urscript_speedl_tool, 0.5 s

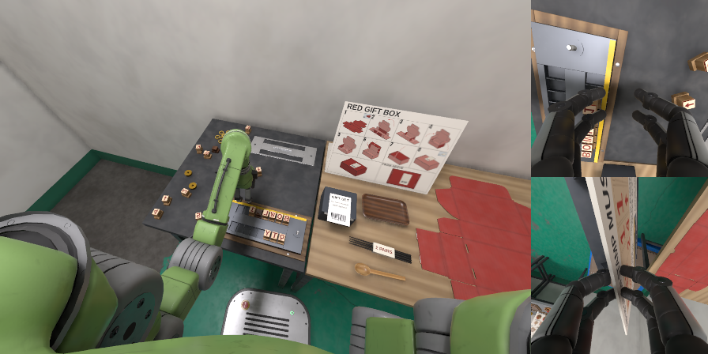R 656 430 -213, 34 93 -15, 0 16 99, 0, tips 18 -7 146, 18 7 146, -18 7 146, -18 -6 146. L -72 649 389, 3 100 2, 12 -2 99, 40, tips 19 28 147, 18 -28 147, -18 -27 146, -18 28 146. Base. Head 8 55. Camera 1547, 0 82 58, 100 0 0

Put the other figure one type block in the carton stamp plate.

speedl(in_tool([0.000, 0.003, -0.001, 0.00, 0.00, 0.00]), a=5) # right
rq_move(254) # right
set_thumb([0.000, 0.000, 0.000]) # right
set_index([0.000, 0.000, 0.000]) # right
set_middle([0.000, 0.000, 0.000]) # right
set_ring([0.000, 0.000, 0.000]) # right
speedl(in_tool([0.065, 0.268, 0.019, -0.06, -0.27, -0.88]), a=5) # left
rq_move(175) # left
set_thumb([0.000, 0.000, 0.000]) # left
set_index([0.000, 0.000, 0.000]) # left
set_middle([0.000, 0.000, 0.000]) # left
set_ring([0.000, 0.000, 0.000]) # left
set_base([0.000, 0.000, 0.000])
set_head([0.00, 0.00])
